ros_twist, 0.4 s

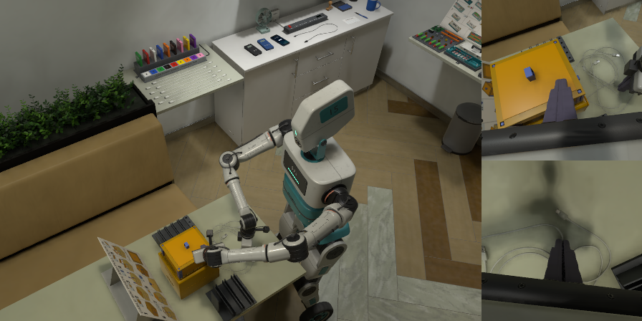R 369 31 16, 0 -1 -100, 46 89 0, 2. L 590 65 242, -3 -67 -74, -100 5 0, 0. Base. Camera 886 1101 1906, -28 -63 -72, -92 39 2

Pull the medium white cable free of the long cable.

right_twist: {linear: {x: 0.000, y: -0.002, z: 0.166}, angular: {x: 0.00, y: -0.01, z: 0.00}}
right_gripper: {position: 0.000}
left_twist: {linear: {x: 0.000, y: 0.000, z: 0.000}, angular: {x: 0.00, y: 0.00, z: 0.00}}
left_gripper: {position: 0.000}
cmd_vel: {linear: {x: 0.000, y: 0.000}, angular: {z: 0.000}}
